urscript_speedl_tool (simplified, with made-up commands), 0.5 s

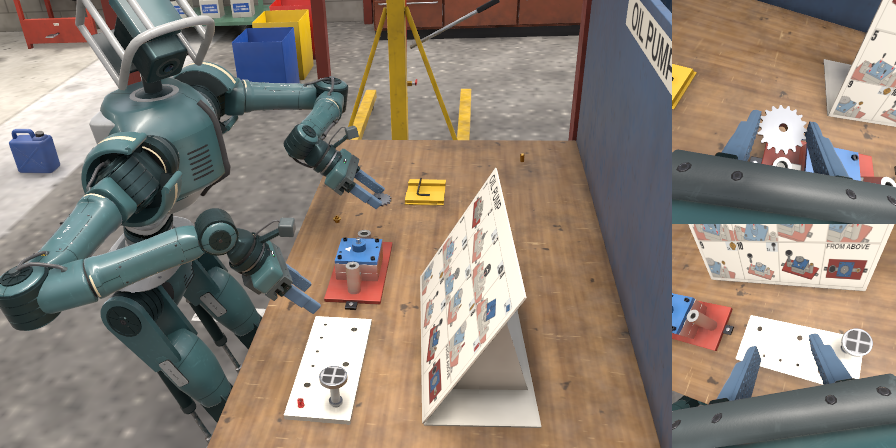R -105 716 974, 62 77 16, 26 -1 -96, 58. L 35 742 1366, 76 64 -12, -16 0 -99, 53. Base. Camera 1743, -4 51 86, 100 8 0

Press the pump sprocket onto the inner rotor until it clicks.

right: speedl(in_tool([0.000, 0.000, 0.000, 0.00, 0.00, 0.00]), a=5)
right: rq_move(120)
left: speedl(in_tool([-0.065, 0.169, -0.030, 0.00, 0.00, 0.00]), a=5)
left: rq_move(155)
set_base([0.000, 0.000, 0.000])
